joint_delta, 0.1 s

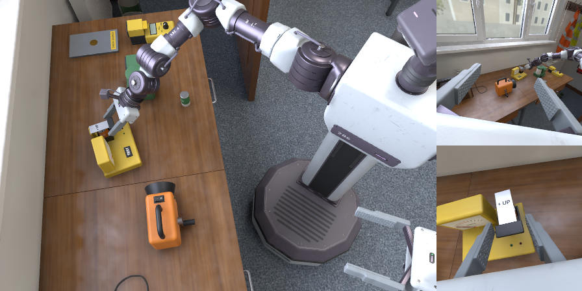R joints 105 102 -126 92 -26 -18 -76, 412 -715 96, 59 -37 -72, -54 -84 0, 58. L joints 62 52 -17 135 -52 14 -84, 418 57 492, 24 -96 -11, -96 -22 -19, 104. Torso joints 731. Camera 658 -75 1138, -35 -26 -90, -58 81 -1

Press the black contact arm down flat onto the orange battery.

R499524536528462490496522 L499501501501501500500500
